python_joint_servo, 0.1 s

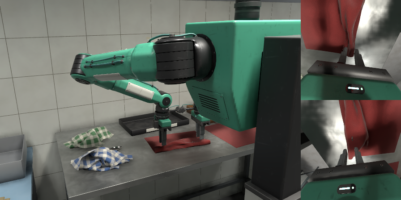R joints 67 38 -102 121 60 -78 9, 397 -126 51, -1 0 -100, 98 -20 -1, 24. L joints 83 24 -119 111 71 -64 -8, 439 65 51, 0 0 -100, -98 21 0, 24. Torso joints 782. Base. Camera -508 642 567, 85 -46 -27, -48 -87 -3
right.servo_j([1.165, 0.671, -1.789, 2.112, 1.052, -1.357, 0.165])
right.gripper.move(0.024)
left.servo_j([1.452, 0.415, -2.069, 1.946, 1.240, -1.114, -0.144])
left.gripper.move(0.024)
torso.move(0.782)
base.move(0.000, 0.000, 0.000)

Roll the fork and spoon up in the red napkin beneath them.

right.servo_j([1.150, 0.707, -1.805, 2.131, 1.023, -1.340, 0.158])
left.servo_j([1.444, 0.431, -2.087, 1.954, 1.217, -1.100, -0.141])
